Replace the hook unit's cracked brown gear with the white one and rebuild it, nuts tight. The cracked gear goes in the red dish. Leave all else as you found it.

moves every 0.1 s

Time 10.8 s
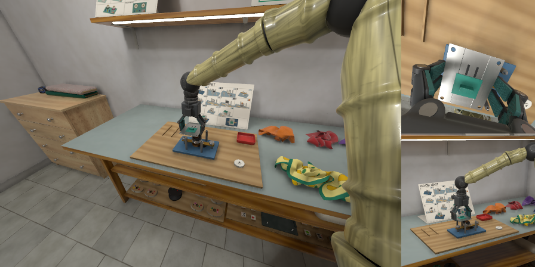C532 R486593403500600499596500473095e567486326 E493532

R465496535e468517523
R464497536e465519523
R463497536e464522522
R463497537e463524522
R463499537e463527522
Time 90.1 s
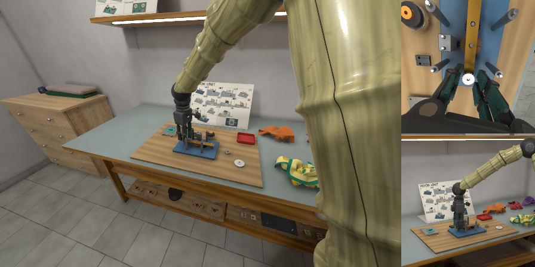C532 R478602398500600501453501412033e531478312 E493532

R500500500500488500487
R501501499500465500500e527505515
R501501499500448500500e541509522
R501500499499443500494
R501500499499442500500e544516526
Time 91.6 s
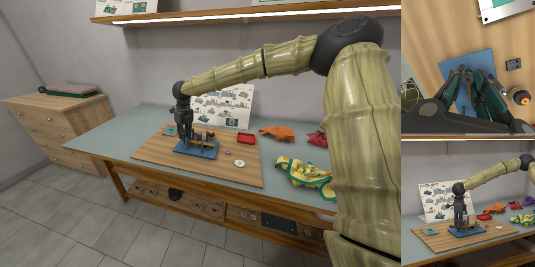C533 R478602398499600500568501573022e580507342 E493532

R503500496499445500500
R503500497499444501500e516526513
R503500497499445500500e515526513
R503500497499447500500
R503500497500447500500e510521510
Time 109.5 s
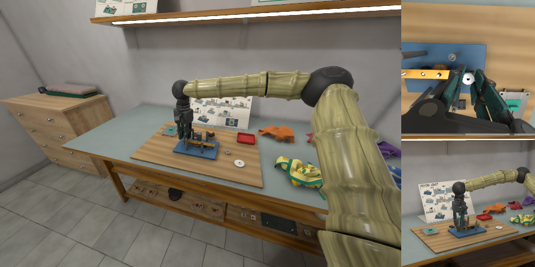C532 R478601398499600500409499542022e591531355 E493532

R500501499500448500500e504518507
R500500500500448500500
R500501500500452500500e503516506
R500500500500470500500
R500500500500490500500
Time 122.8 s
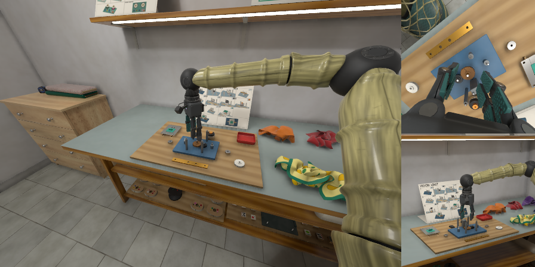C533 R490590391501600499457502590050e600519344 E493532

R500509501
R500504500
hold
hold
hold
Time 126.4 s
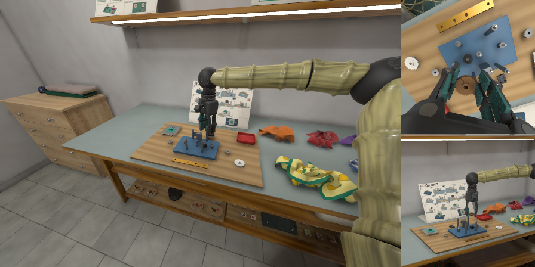C532 R507589396500600501443500582041e616524339 E493532

R552508513500479499500e536521488
R552509513500479499500e534521487
R552509513500479500500e533520485
R552509513500479500500e531519484
R552509513500480499500e529519484
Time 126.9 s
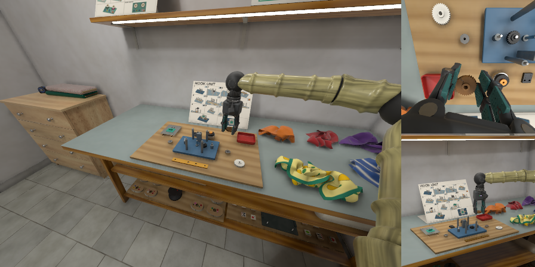C532 R539594405500600500413500549041e635536331 E493532

R551509513500481499500e527520485
R548511512500485500500
R543514510500490500500
R528517507500494499500
R512517503
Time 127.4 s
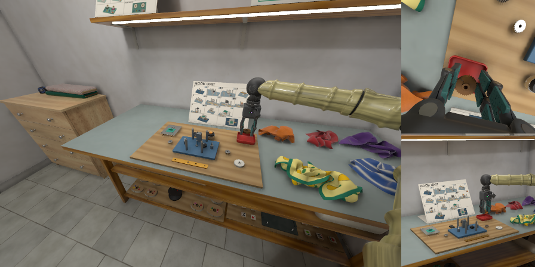C532 R563601411500600500404500527041e647545324 E493532

R503512501
R500504500
hold
hold
R499500500
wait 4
R499499499
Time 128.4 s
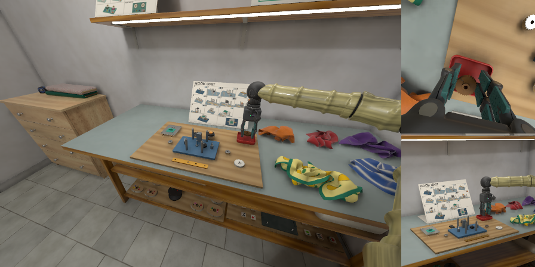C532 R564605411501600500404501526041e648546324 E493532

hold
hold
R499499500
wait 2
R498504501
R497508503e499506504
R497511502
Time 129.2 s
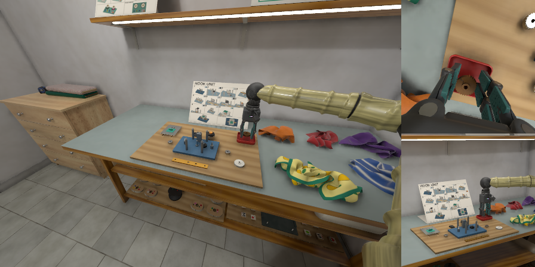C532 R563606412501600500404501526041e647547325 E493532

R498512501
R499512500
R500511500
R500508499
R499505499
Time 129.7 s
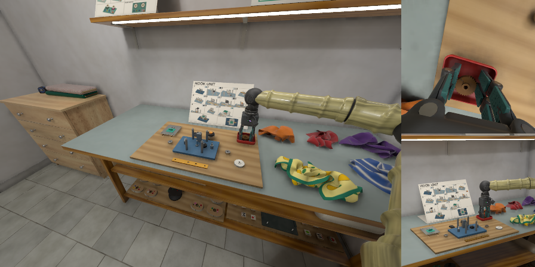C532 R563612412501600500404501526041e647549326 E493532

hold
hold
R500500500500500500500
hold
hold
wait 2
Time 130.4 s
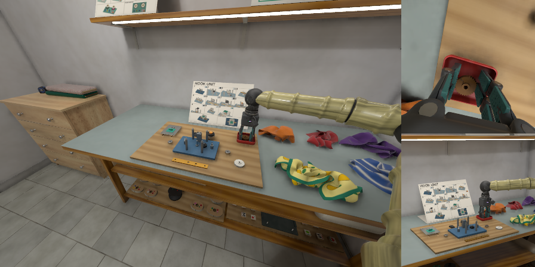C532 R563613412500600501404500527041e648549326 E493532

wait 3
R499500500500500500510
R499500500500500500508
hold
hold
R500497499
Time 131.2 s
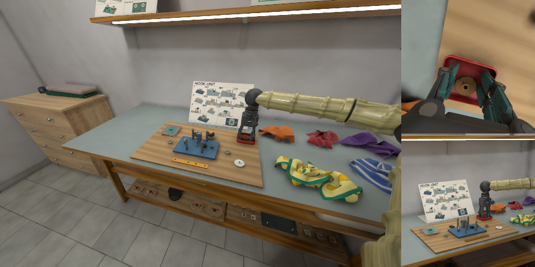C532 R563613412500600501404500527050e648549326 E493532

R500489499
R498482497
R493478489499502500500
R489480479499507500500
R484486465500516500500e507494489
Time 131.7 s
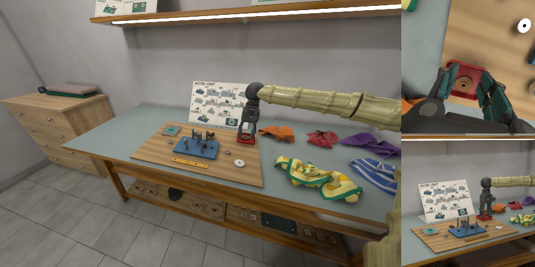C533 R561605409500600500404500529050e648545323 E493532

R479493454500524500500e509496487
R477497450500528500500e507494488
R477498450500530500500e505492489
R476498450499531500500e504491490
R477498450499529500500e501490492
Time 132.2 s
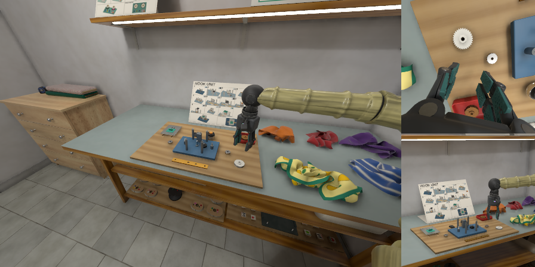C532 R549602381500600501433499574050e652542317 E493532

R478499453499524500500e500490493
R481501459499518500500e500492495
R487507472499510501500
R493511485
R497509494499501500500
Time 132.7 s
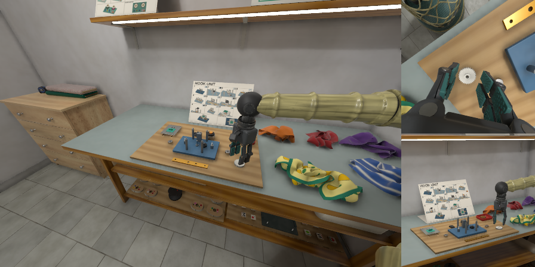C532 R541604362500600501456499590050e652538315 E493532

hold
hold
R500500500
hold
hold
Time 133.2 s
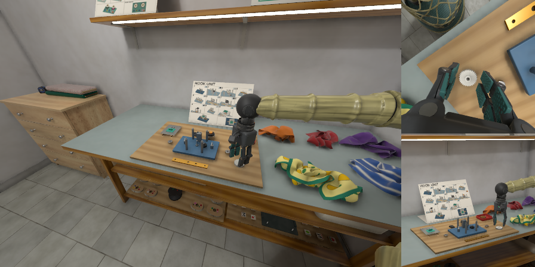C532 R541605362500600500457500590050e652538315 E493532

R499501500
R498505502
R497509503
R497512502
R498513501
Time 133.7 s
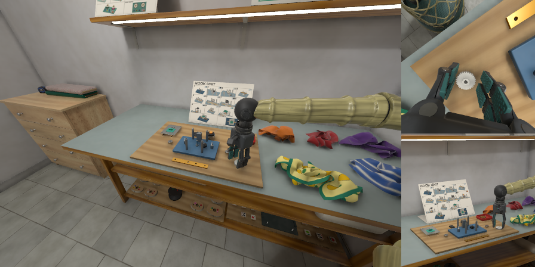C532 R540609363500600500457500590050e651539317 E493532

R499513500
R500511500
R500506500
hold
hold
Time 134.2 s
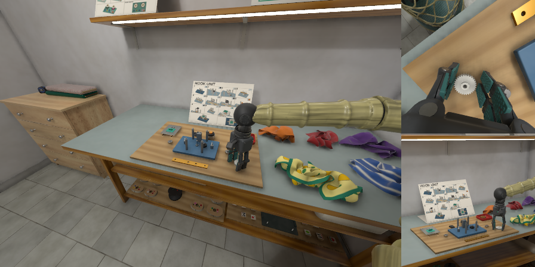C532 R540613363500600500457500590050e651540317 E493532

R500500500500500500488
hold
hold
hold
R499497499
R499491499500500500494
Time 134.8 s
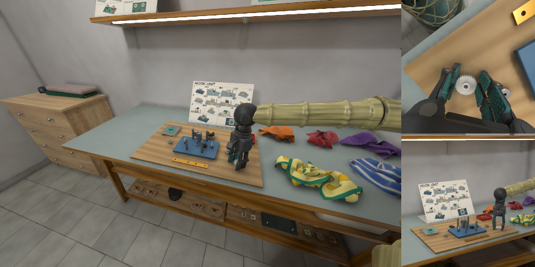C532 R540613363500600500457500590042e651540317 E493532

R499487500e501499499
R499487500
R500491500
hold
hold
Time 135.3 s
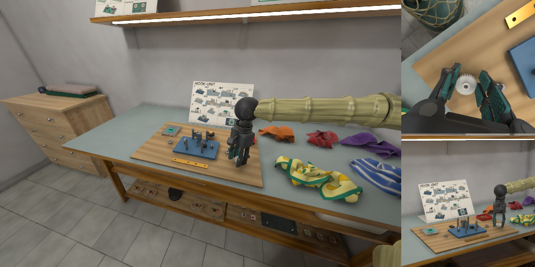C532 R540608363500600500457500590042e651539317 E493532

hold
hold
R492495504
R483490510
R472484516
R465479520e467481524
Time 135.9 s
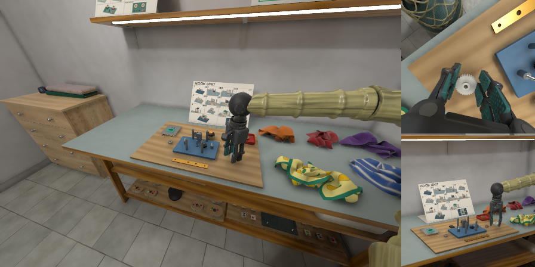C532 R533604367500600500457500590042e644534322 E493532

R461476523e463481525
R459476524500499500500e461480524
R458476523e460481523
R458476523e460483521
R458477524e459484519
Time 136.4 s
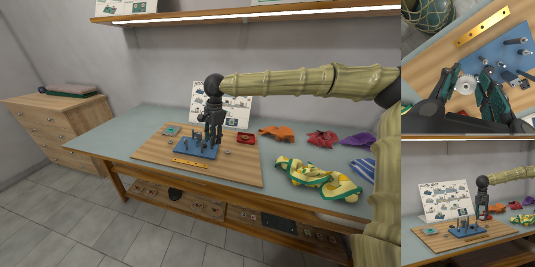C532 R510591380501600499456501590042e622524335 E493532

R459480524e459487518
R461490522501499501500e462493518
R467503519e468499517
R479519513501500500500e479506515
R489530507
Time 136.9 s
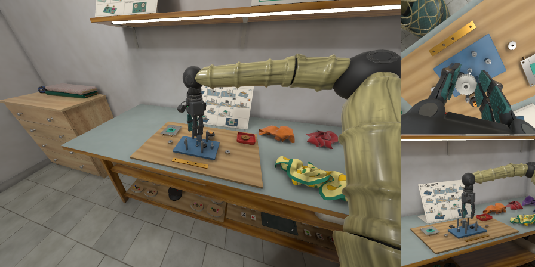C532 R492589391501600500455501589042e603521345 E493532

R496531503
R499524501
R500513499
R500505499
hold
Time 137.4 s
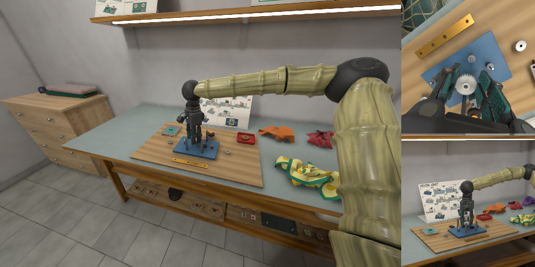C532 R490600391500600500455500589042e601524347 E493532

R500500500
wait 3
R500501500
R500502500
R500503500
R500504500
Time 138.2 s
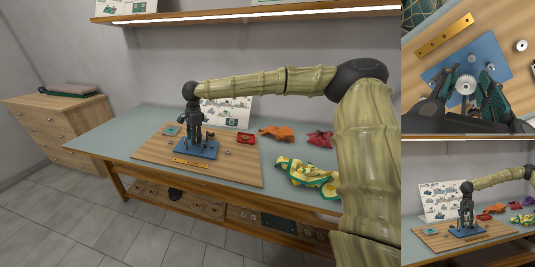C532 R490601392500600500455500589042e601524347 E493532

R500505500
R500505500e502506502
R500504500
R500504500
R500505500
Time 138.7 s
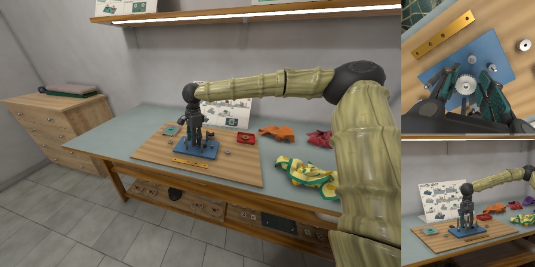C532 R490603392500600500455500589042e601526348 E493532

R500506500
R500505500
R500505500
R500505500
R500505500
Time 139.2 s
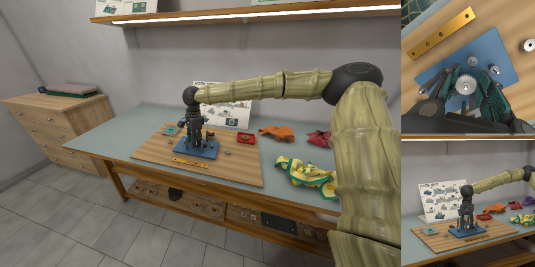C532 R491606392500600500455500589042e601527349 E493532

R500504500
R500505500
R500505500
R500505500
R500505500
